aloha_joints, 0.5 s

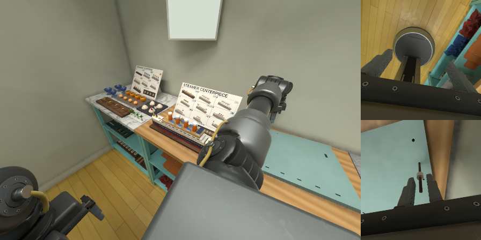R joints 46 107 -133 29 -36 68 47, -146 -902 109, -17 1 -99, -6 -100 0, 24. L joints 124 -3 -92 123 -67 26 -138, 316 -20 189, 0 0 -100, 0 -100 0, 110. Torso joints 660. Base. Head -63 35. Camera 90 -79 552, 37 -73 -58, -89 -45 0
[2.171, -0.057, -1.601, 2.152, -1.162, 0.456, -2.416, 1.00, 0.800, 1.873, -2.330, 0.504, -0.636, 1.180, 0.821, 0.22, 0.660, 0.000, 0.000, 0.000, -1.099, 0.619]

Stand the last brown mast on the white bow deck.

[2.171, -0.058, -1.601, 2.151, -1.162, 0.456, -2.416, 1.00, 0.816, 1.869, -2.350, 0.502, -0.624, 1.177, 0.831, 0.00, 0.660, 0.000, 0.000, 0.000, -1.098, 0.619]
